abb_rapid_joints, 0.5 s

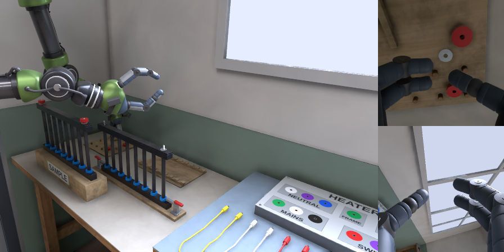R joints 0 -48 141 0 -28 0, 404 -221 473, 97 0 25, -25 0 97, 30, tips 0 -24 146, 12 23 147, -12 23 147. L joints 50 8 65 31 -98 52, 358 465 57, -1 1 -100, 24 -97 -1, 16, tips 0 17 129, 12 -17 130, -12 -17 130. Torso joints 801. Base. Camera 233 -933 619, 34 88 -34, 94 -34 3
T_ROB_R: MoveAbsJ [0.3,-48.1,141.1,0.2,-28.2,-0.2], vmax, fine, tool0;
T_ROB_R: g_MoveTo 30.0;
T_ROB_R: Set_thumb [0.0,-24.2,145.7];
T_ROB_R: Set_index [11.5,22.9,146.7];
T_ROB_R: Set_middle [-11.5,22.9,146.7];
T_ROB_L: MoveAbsJ [49.7,7.9,65.3,31.0,-97.6,51.5], vmax, fine, tool0;
T_ROB_L: g_MoveTo 16.4;
T_ROB_L: Set_thumb [0.0,16.8,128.6];
T_ROB_L: Set_index [11.5,-16.7,129.9];
T_ROB_L: Set_middle [-11.5,-16.7,130.3];
Set_torso [801.4];
Set_base [0.0,0.0,0.0];

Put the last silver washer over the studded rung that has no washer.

T_ROB_R: Set_thumb [0.0,-24.5,145.8];
T_ROB_R: Set_index [11.5,23.2,146.8];
T_ROB_R: Set_middle [-11.5,23.2,146.8];
T_ROB_L: MoveAbsJ [49.1,8.6,61.7,31.6,-95.3,50.6], vmax, fine, tool0;
T_ROB_L: g_MoveTo 17.5;
T_ROB_L: Set_thumb [0.0,17.9,129.3];
T_ROB_L: Set_index [11.5,-17.0,130.3];
T_ROB_L: Set_middle [-11.5,-16.5,130.2];
Set_base [0.0,-0.1,0.0];
